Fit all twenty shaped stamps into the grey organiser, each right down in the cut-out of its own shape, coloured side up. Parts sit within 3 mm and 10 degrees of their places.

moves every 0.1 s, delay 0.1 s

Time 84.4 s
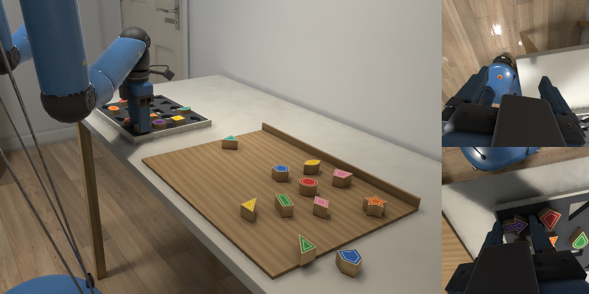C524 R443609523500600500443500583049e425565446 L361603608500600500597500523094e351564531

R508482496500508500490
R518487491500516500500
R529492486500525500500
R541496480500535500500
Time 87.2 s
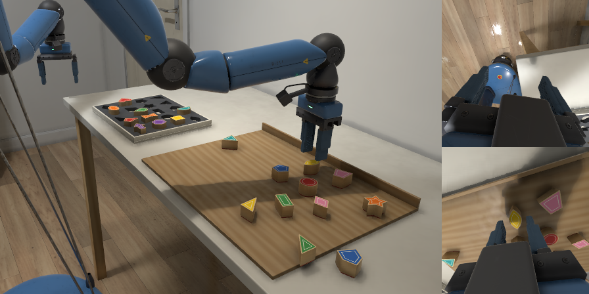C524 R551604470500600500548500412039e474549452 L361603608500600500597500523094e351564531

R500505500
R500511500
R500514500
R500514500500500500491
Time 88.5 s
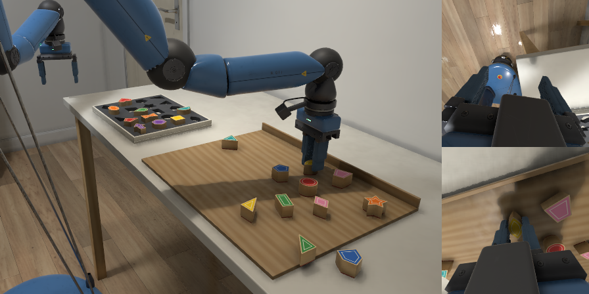C524 R551612470500600500548500412025e474549452 L361603608500600500597500523094e351564531

R499482500
R497476503500502500500
R493475508500504500500
R484482517500509500500
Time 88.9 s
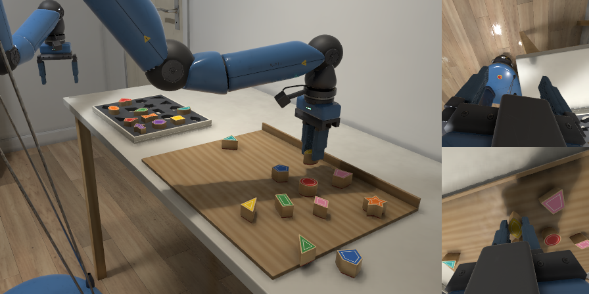C524 R550604471500600500546500411025e473550452 L361603608500600500597500523094e351564531

R475491527500514500500
R465497538500520501500
R459499546500524501500
R456500548500525500500
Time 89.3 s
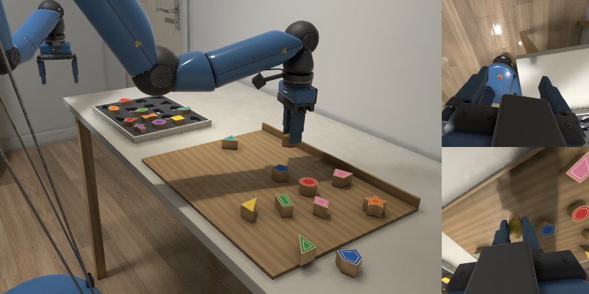C524 R538600485500600500523500403025e466553456 L361603608500600500597500523094e351564531

R456500548500526500500
R456500548500526500500
R456500549500525501500
R456500549501525501500
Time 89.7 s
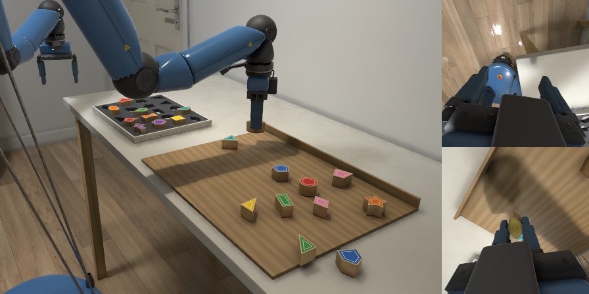C524 R518600506501600499484499401025e455557461 L361603608500600500597500523094e351564531

R456500549501526500500
R456500549501526500500
R456500548501526500500
R458500546501524501500
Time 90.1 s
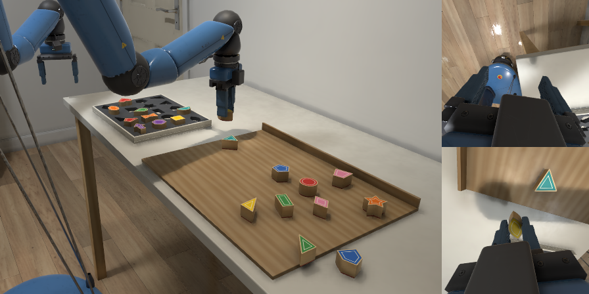C524 R499600528500600500447500415025e449557468 L361603608500600500597500523094e351564531

R462500543500522501500
R469502536500519500500
R476505527501514500500
R484506518501509500500
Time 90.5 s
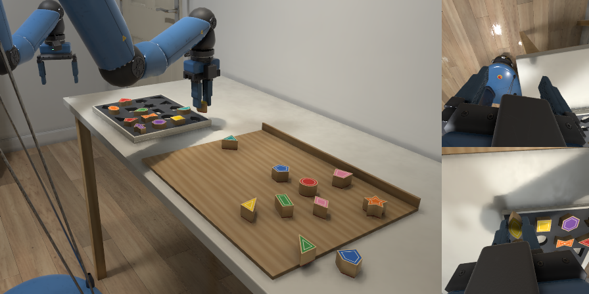C524 R484601545500600499424500436025e445555476 L361603608500600500597500523094e351564531

R490506510501506501500
R496504505
R499502502500501500500
hold
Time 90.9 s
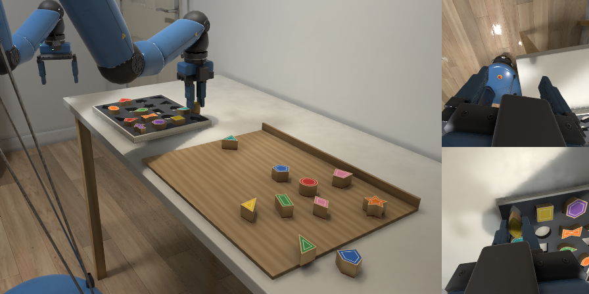C524 R480603549500600500419500442025e444554479 L361603608500600500597500523094e351564531

hold
hold
R499505500
R499511499
R500512499
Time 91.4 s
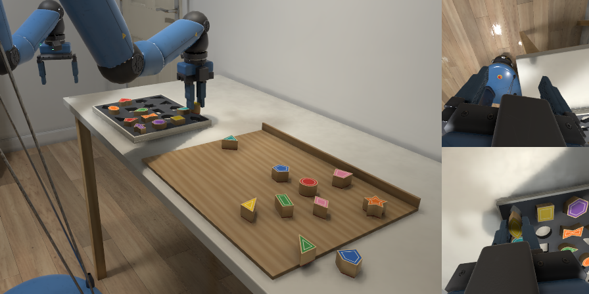C524 R480604549500600500419500442025e443554479 L361603608500600500597500523094e351564531

R500510500501500500500
R500509500
R500509499
R500507500
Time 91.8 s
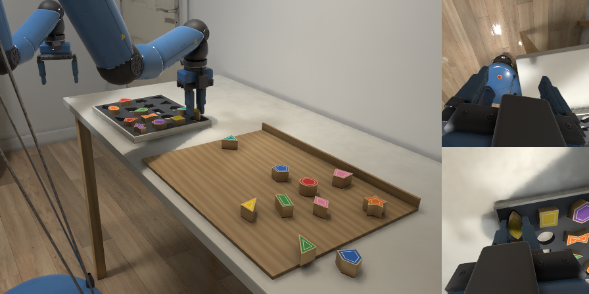C524 R480609549500600500419500442025e443555478 L361603608500600500597500523094e351564531

R500506500
hold
hold
R500500500
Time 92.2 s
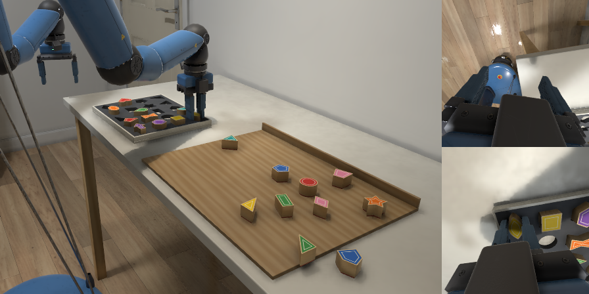C524 R480612549500600500419500442025e443555478 L361603608500600500597500523094e351564531

hold
R500500500500500500506
hold
hold
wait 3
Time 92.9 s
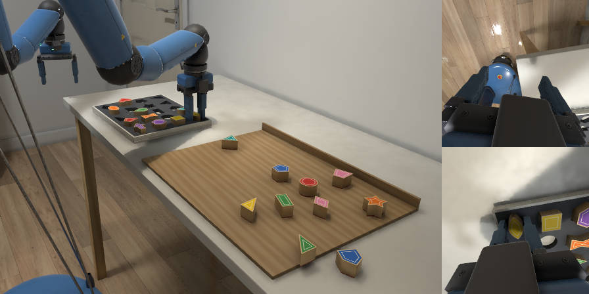C524 R480612549500600500419500442031e443555478 L361603608500600500597500523094e351564531

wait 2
R500490500
R500482499
R502480496
R506482491499500500521
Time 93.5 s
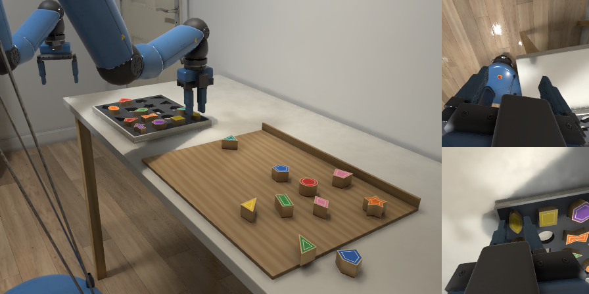C524 R480607549500600500419500442031e443555478 L361603608500600500597500523094e351564531

R513487480
R520492468500501500500
R527497456
R533499448500501500500
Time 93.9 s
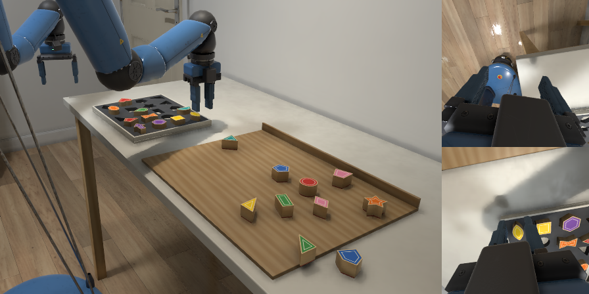C524 R487602538500600500418500442040e444557473 L361604608500600500597500523094e351564531

R535500445
R535500444499501500500
R535500444499502500500
R536500444
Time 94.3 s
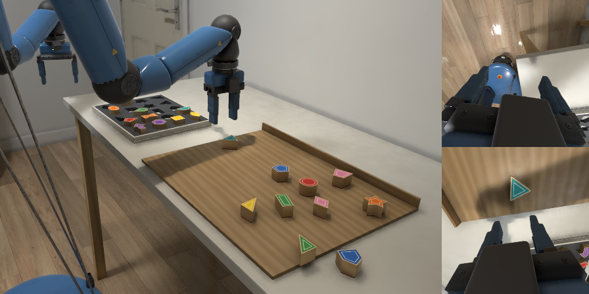C524 R502602514500600500417500444052e445560462 L361603608500600500597500523094e351564531

R536500445
R536500444499501499500
R536500444
R536500444500501500500
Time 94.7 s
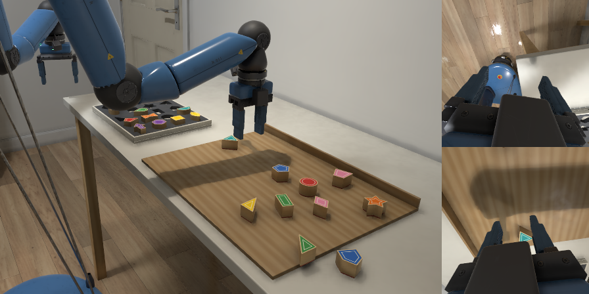C524 R518602489500600500416500445052e448561454 L361603608500600500597500523094e351564531

R536500444500501500500
R535500445499501500500
R535500447499501499500
R533500450499501499500
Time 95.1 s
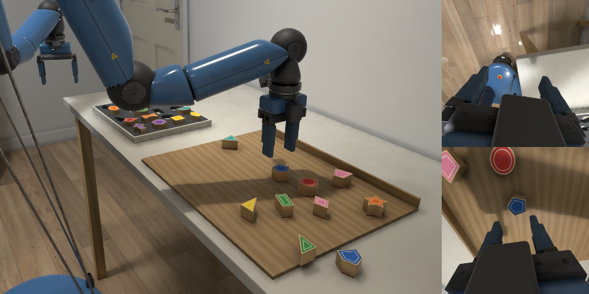C524 R533602465499600501416500446052e456559448 L361603608500600500597500523094e351564531

R527502458
R520504469499501500500
R513505481
R507504490
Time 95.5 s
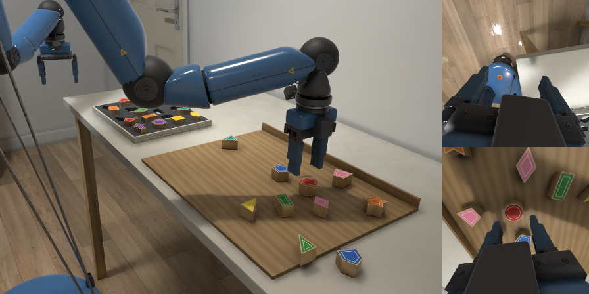C524 R543603449499600500415499448052e464556443 L361603608500600500597500523094e351564531

R503502495
hold
R500500500
hold
R500501501
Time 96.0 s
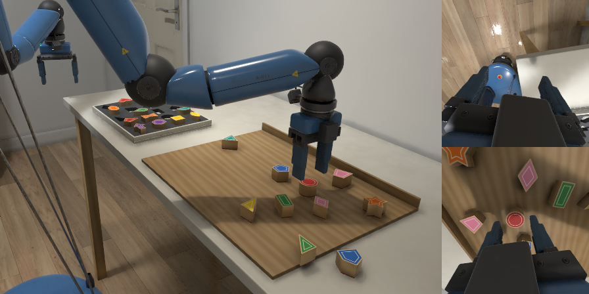C524 R545604447500600500415500448052e466555442 L361603608500600500597500523094e351564531

R500506501500501500500
R500511501
R500513500500501499500
R500514500500501499491
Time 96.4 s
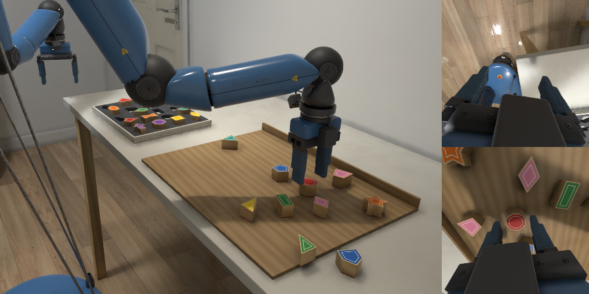C524 R545608447500600500414500448052e465555443 L361603608500600500597500523094e351564531

R500511500
R500506500
R500502500
hold
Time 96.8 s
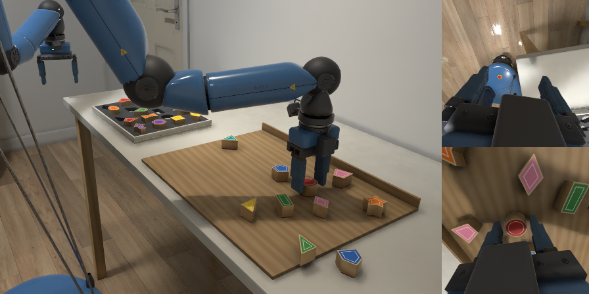C524 R545612447500600500414500449044e465555443 L361603608500600500597500523094e351564531

R500500500500500500492
hold
hold
hold
R500491500
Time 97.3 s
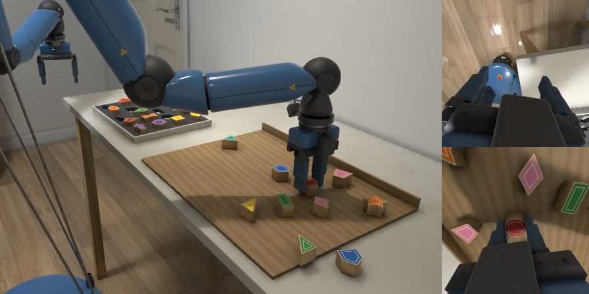C524 R545612447500600500414500449037e465555443 L361603608500600500597500523094e351564531

R499482500
R497476503
R493475509
R485482519
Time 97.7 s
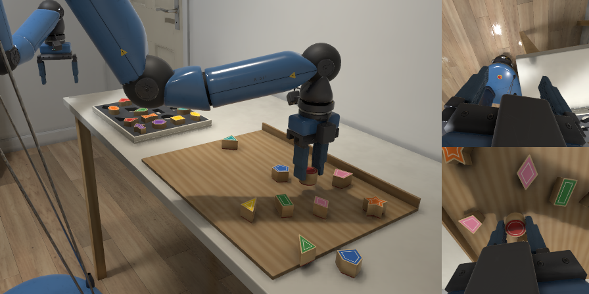C524 R544604448501600500414500449037e465555443 L361603608500600500597500523094e351564531

R477491528
R468497540
R461499548
R458500551
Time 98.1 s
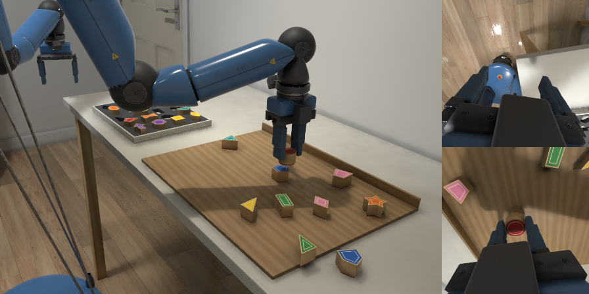C524 R532600463501600500414500449037e457559446 L361603608500600500597500523094e351564531

R458500551
R459500551501500501500
R459500551
R458500551
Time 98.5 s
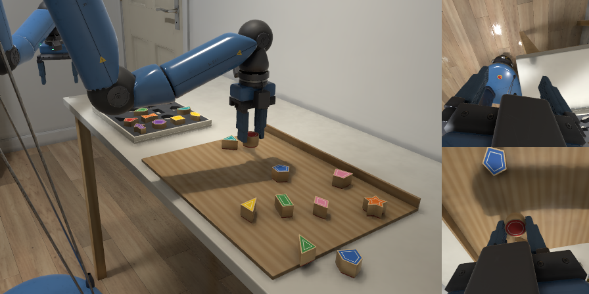C524 R514600485500600500414500449037e446562450 L361603608500600500597500523094e351564531

R458500551
R459500552
R459500552
R459500552
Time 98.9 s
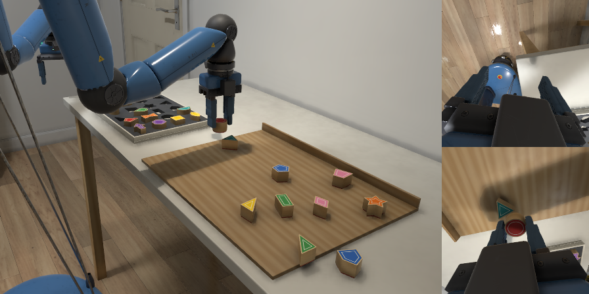C524 R495600508500600500414500449037e440563454 L361603608500600500597500523094e351564531

R459500552
R458500552
R459500552
R461500550
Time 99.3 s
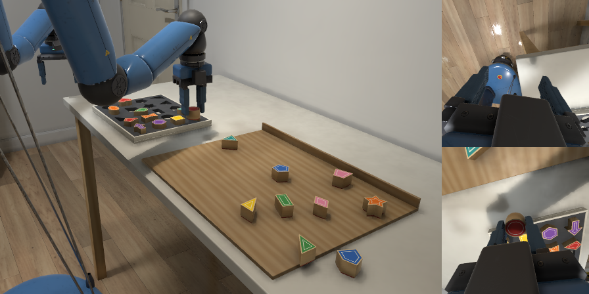C524 R477600530500600500414500449037e438561462 L361603608500600500597500523094e351564531

R463500546
R470502538
R478504529
R485505520
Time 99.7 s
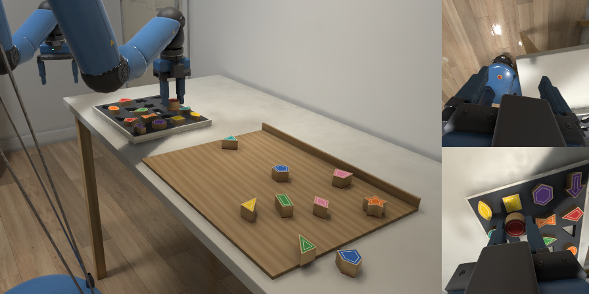C524 R462601548500600499414500449037e436558474 L361603608500600500597500523094e351564531

R491506512
R496504506
R498502502
hold
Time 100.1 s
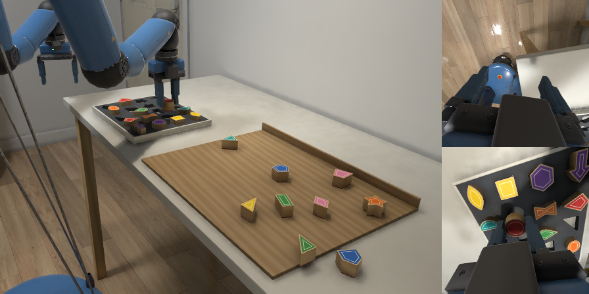C524 R459603553500600500414500449037e435556477 L361603608500600500597500523094e351564531

hold
hold
R500506499
R500512499
R500512499
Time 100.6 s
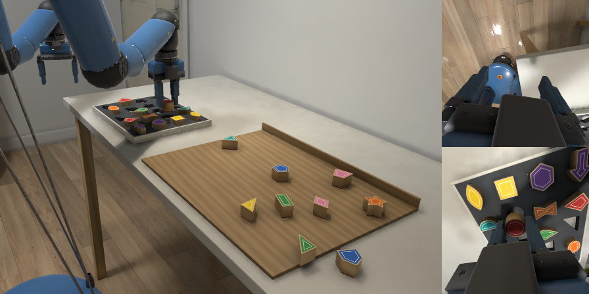C524 R459604553500600500414500449037e435557477 L361603608500600500597500523094e351564531

R500510500
R500509500
R500508500
R500507500
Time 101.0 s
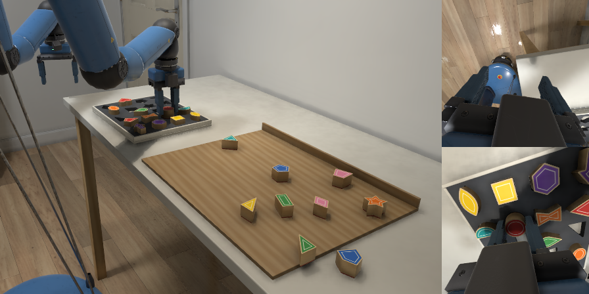C524 R459609553500600500414500449037e435557477 L361603608500600500597500523094e351564531

R500506500
hold
hold
R500500500500500500506
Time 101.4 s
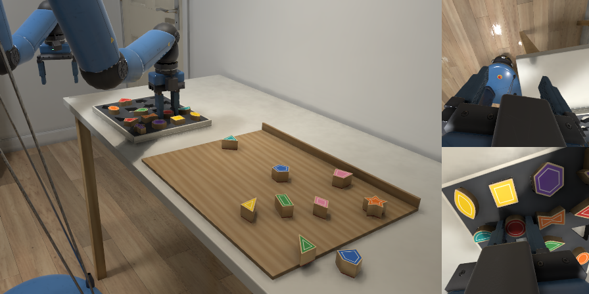C524 R459612553500600500414500449037e435557476 L361603608500600500597500523094e351564531

hold
hold
hold
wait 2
R500491500
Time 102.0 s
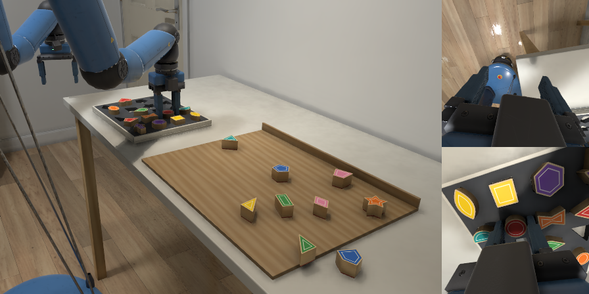C524 R459612553500600500414500449043e435557477 L361603608500600500597500523094e351564531

R500482499
R502479495
R504482489500502500497
R509487478500504500500
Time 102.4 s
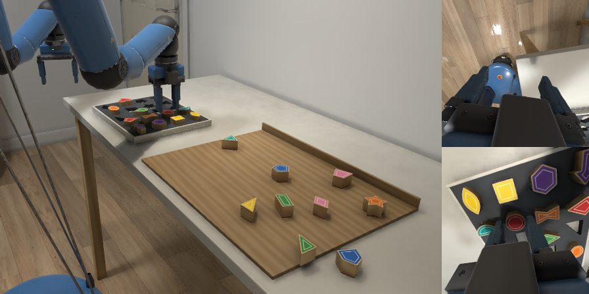C524 R459606552500600500414500449043e435557476 L361603608500600500597500523094e351564531

R514492465500506500500
R520496451499508500500
R524499440499509500500
R525501436500510500500
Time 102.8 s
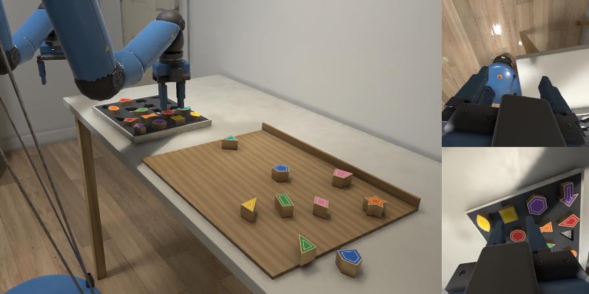C524 R465602537500600500410500457040e434561465 L361604608500600500597500523094e351564531

R525501437500511500500
R526500437499511500500
R526500436499510499500
R526501436499510499500
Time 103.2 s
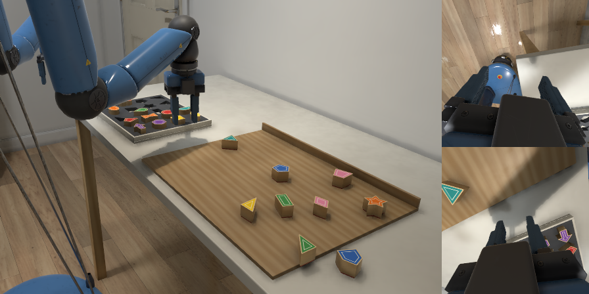C524 R476602510499600501404500472040e430565448 L361603608500600500597500523094e351564531

R526501437499510500500
R526500436499510500500
R526500436499511499500
R526501436498511499500
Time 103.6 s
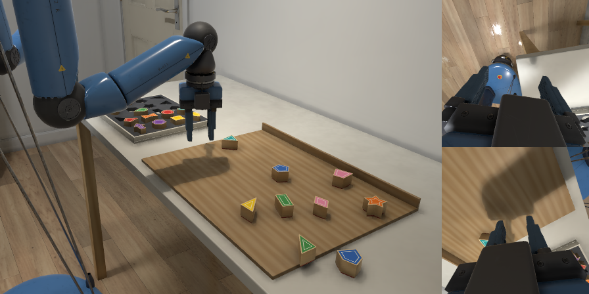C524 R488602482500600501401500487040e423565440 L361603608500600500597500523094e351564531

R526501436498510500500
R526500436499510500500
R527500437499510500500
R526500439499510500500
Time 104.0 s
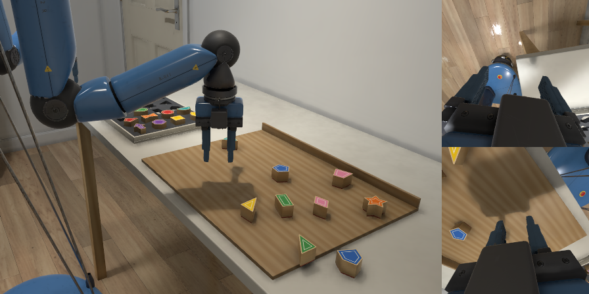C524 R499602454500600501400500503040e423565440 L361603608500600500597500523094e351564531

R524501442498510500500
R520503452498508499500
R515504463499506499500
R510505476
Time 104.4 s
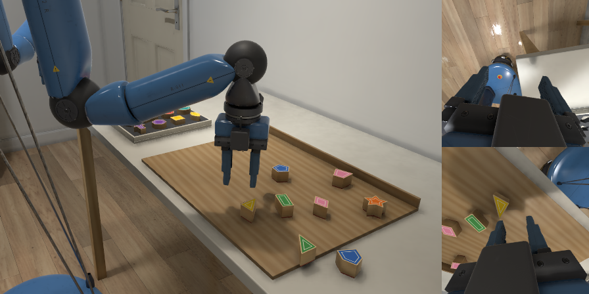C524 R509602430500600501401500517040e432565439 L361603608500600500597500523094e351564531

R506505488499502500500
R503503495
hold
hold
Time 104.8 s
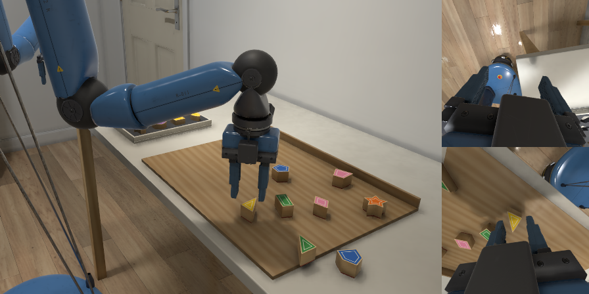C524 R511604423500600500402500520040e435564438 L361603608500600500597500523094e351564531

hold
hold
R499506500
R499512500
R500514500
